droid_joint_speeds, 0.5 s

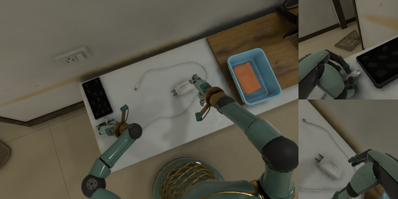R joints 153 -8 4 115 11 0 -2, 439 -136 98, 0 0 -100, 100 0 0, 81, tips 13 -10 103, 18 89 104, 3 90 105. L joints 82 37 80 97 44 102 -15, 469 238 -1, 46 3 -89, 5 -100 -1, 2, tips 15 -28 90, 18 -47 92, 5 -38 53. Torso joints 231. Camera 306 102 917, 20 -7 -98, -36 -93 -1

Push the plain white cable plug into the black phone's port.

[0.00, 0.00, 0.00, 0.00, 0.00, 0.00, 0.00, 0.00, 0.000, 0.000, 0.000, 0.000, 0.000, 0.000, 0.000, 0.000, 0.000, -0.01, -0.02, -0.01, -0.02, -0.01, -0.01, 0.01, 1.00, 0.000, 0.000, 0.000, 0.000, 0.000, 0.000, 0.000, 0.000, 0.000, 0.000]
